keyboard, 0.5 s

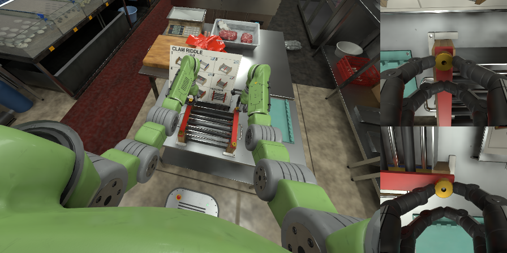R 302 668 505, 0 100 0, 15 0 99, 18, tips 17 -16 146, 18 18 146, -18 5 142, -18 -5 142. L -1 667 559, 0 100 -1, 96 0 -28, 18, tips 19 17 146, 18 -17 146, -18 -4 141, -18 6 142. Base. Head 13 60. Camera 789, 0 87 50, 100 0 0

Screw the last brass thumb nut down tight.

R> s1 e4 x15 L> a3 w2 e11 x15
